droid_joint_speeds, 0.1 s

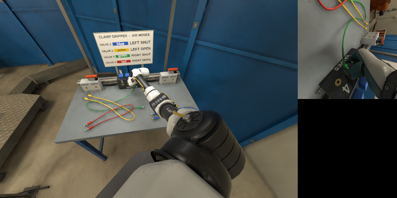R joints 38 29 54 40 -58 -96, 611 -503 67, 42 -51 -75, 52 81 -26, 1, tips 16 38 123, 16 61 125, 6 45 63, -10 43 56, -22 42 51. Torso joints 438. Base. Head -48 49. Camera 43 -59 688, 44 -49 -76, -74 -67 0

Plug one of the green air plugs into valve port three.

[-0.11, -0.01, 0.16, -0.03, -0.02, 0.09, 1.00, 0.000, 0.000, 0.000, 0.000, 0.000, 0.000, 0.000, 0.000, 0.000, 0.000, 0.000, 0.000, 0.000, 0.000, 0.000, 0.000, 0.000, 0.000, 0.00, 0.00, 0.00]
